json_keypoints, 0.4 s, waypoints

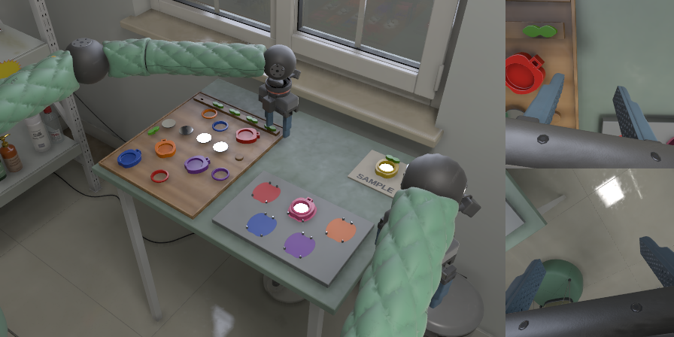R 774 -524 269, 0 0 -100, 0 -100 0, 110. L 985 112 86, 0 0 -100, 11 -99 0, 58. Camera 274 -820 995, 41 62 -67, 82 -57 -2
{"right": {"points": [774.5, -524.5, 389.1, 774.2, -459.4, 269.2, 774.2, -589.4, 269.1]}, "left": {"points": [985.1, 112.2, 205.7, 988.7, 73.4, 85.6, 980.4, 151.0, 85.7]}}

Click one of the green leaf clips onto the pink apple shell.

{"right": {"points": [775.4, -524.9, 388.3, 775.9, -459.9, 268.3, 774.1, -589.9, 268.3]}, "left": {"points": [1017.0, 183.4, 189.5, 1029.3, 145.9, 69.7, 1004.7, 220.0, 69.4]}}
